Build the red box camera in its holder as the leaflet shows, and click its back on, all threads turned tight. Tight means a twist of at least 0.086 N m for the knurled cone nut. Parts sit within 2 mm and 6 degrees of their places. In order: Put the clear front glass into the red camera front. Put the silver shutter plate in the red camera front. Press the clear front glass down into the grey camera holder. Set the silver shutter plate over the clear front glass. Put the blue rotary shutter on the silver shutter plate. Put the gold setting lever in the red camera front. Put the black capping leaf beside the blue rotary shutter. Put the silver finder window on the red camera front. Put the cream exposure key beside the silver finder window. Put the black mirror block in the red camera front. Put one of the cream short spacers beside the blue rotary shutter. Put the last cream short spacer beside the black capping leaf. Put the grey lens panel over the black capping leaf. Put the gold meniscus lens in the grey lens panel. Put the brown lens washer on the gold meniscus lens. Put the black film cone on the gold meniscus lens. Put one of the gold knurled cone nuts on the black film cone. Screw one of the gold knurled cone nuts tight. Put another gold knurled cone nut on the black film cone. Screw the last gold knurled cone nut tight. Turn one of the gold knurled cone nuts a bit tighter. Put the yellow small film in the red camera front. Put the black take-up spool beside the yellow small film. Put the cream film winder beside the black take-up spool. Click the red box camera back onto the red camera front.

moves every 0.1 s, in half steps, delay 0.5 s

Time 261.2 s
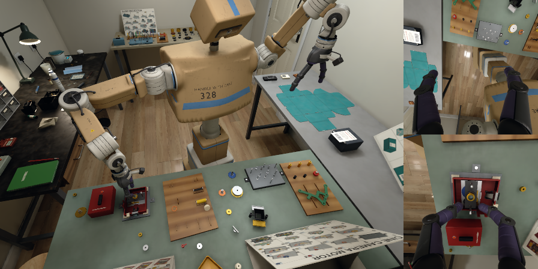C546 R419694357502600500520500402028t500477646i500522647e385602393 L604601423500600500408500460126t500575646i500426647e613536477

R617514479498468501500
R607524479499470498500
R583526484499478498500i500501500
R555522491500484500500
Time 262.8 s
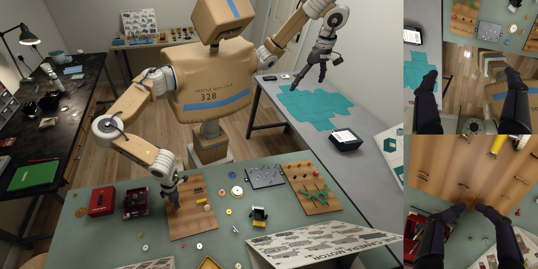C546 R466703346500600500561500421016t500483646i500516647e422607362 L604601423500600500408500460126t500575646i500426647e611537478

hold
hold
Rt500505500i500495500
hold
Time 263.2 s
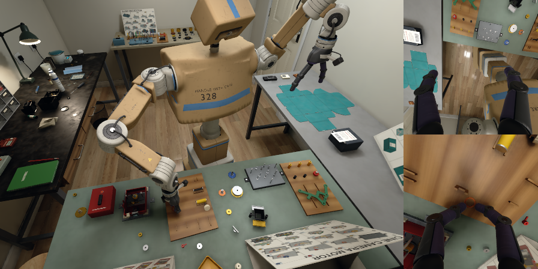C546 R465712345500600500562500422016t500483646i500516647e423612362 L604601423500600500408500460126t500575646i500426647e611537478

R500498503t500505500i500495500
Rt500505500i500495500
Rt500502499i500497499
Rt500505498i500492497
Rt500506497i500491496
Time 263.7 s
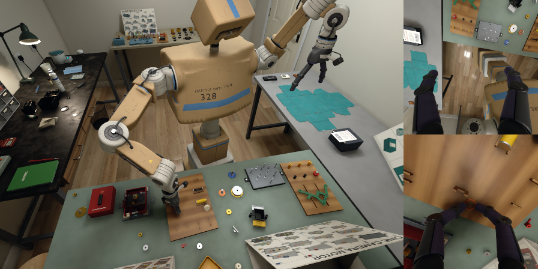C546 R465714345500600500562500422015t500484646i500515647e424613362 L604601423500600500408500460126t500575646i500426647e611537478

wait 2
R500494503
R500486503
R500474503
R500464503
R500462503
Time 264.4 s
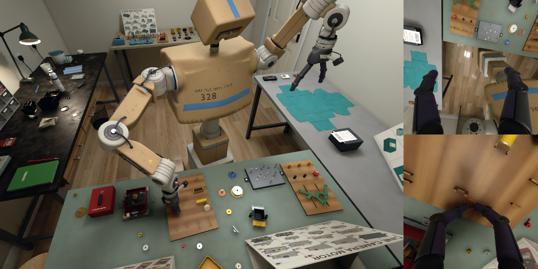C546 R465714345500600500562499422009t500487646i500513647e424613362 L605601423500600500408500460126t500575646i500426647e611537478

R501466502
R501478502
hold
hold
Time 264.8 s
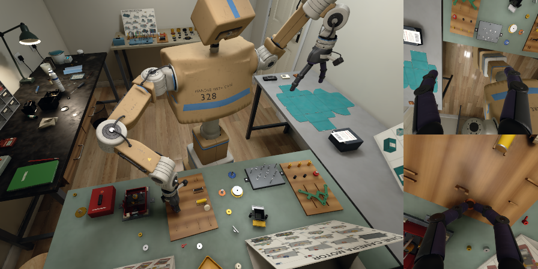C546 R465710346500600500562499422009t500487646i500513647e423612362 L604601423500600500408500460126t500575646i500426647e611537478

R498498501
R497494503
R489480506500502500500
R476464509500506500500
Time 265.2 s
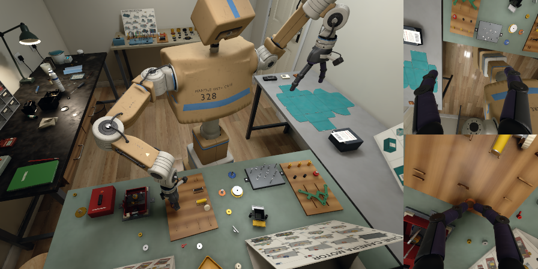C546 R465705345500600500562499422009t500487646i500513647e421609362 L604601423500600500408500460126t500575646i500426647e611537478

R447454515500516500500
R423452520500524500500e431472533
R399468526501528502500e419478546
R389488526501532502500e416494561
R384498529503534500500e417500569
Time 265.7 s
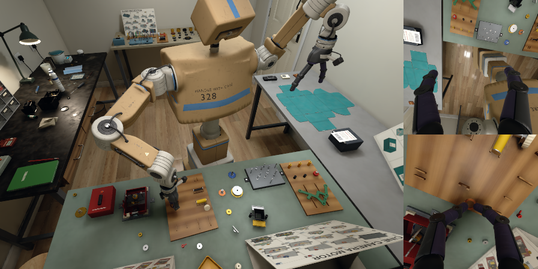C546 R464704346500600500562500421009t500487646i500513647e420608363 L605601423500600500408500460126t500575646i500426647e611537478

R389498526500532500500
R395504527500530500500
R407510525501528502500
R443524516501518502500
